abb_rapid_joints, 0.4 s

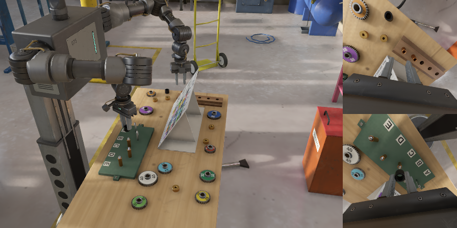R joints 90 -10 -115 125 -69 -14 156, 286 -14 143, 0 0 -100, -92 40 0, 26. L joints 94 68 -122 109 -62 -7 66, 401 479 125, 0 0 -100, 88 47 0, 33. Torso joints 923. Base. Camera 844 -1042 988, -26 78 -56, 95 30 -2
T_ROB_R: MoveAbsJ [89.8,-9.6,-115.1,125.2,-69.3,-14.5,155.6], vmax, fine, tool0;
T_ROB_R: g_MoveTo 25.8;
T_ROB_L: MoveAbsJ [93.7,67.9,-122.2,108.6,-62.1,-7.4,66.3], vmax, fine, tool0;
T_ROB_L: g_MoveTo 32.5;
Set_torso [923.4];
Set_base [0.0,0.0,0.0];

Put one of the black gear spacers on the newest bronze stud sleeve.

T_ROB_R: MoveAbsJ [89.8,-9.6,-115.1,125.2,-69.3,-14.5,155.7], vmax, fine, tool0;
T_ROB_R: g_MoveTo 0.3;
T_ROB_L: MoveAbsJ [88.2,67.0,-122.6,102.5,-56.4,-7.7,62.3], vmax, fine, tool0;
